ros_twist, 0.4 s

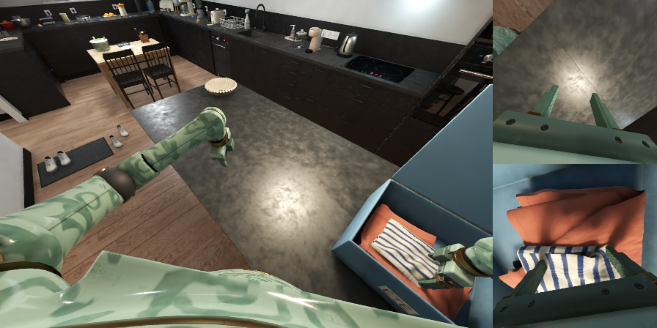R 276 -577 71, 0 0 -100, -79 62 0, 110. L 518 170 233, 26 -5 -96, 97 1 26, 60. Base. Head 10 50. Camera 90 13 721, 63 11 -77, 17 -99 0

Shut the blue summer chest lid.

right_twist: {linear: {x: -0.001, y: 0.000, z: 0.102}, angular: {x: 0.00, y: 0.00, z: 0.00}}
right_gripper: {position: 0.110}
left_twist: {linear: {x: 0.000, y: -0.001, z: 0.101}, angular: {x: 0.00, y: 0.00, z: 0.00}}
left_gripper: {position: 0.060}
cmd_vel: {linear: {x: 0.000, y: 0.000}, angular: {z: 0.000}}
head: {pan: 0.00, tilt: 0.00}
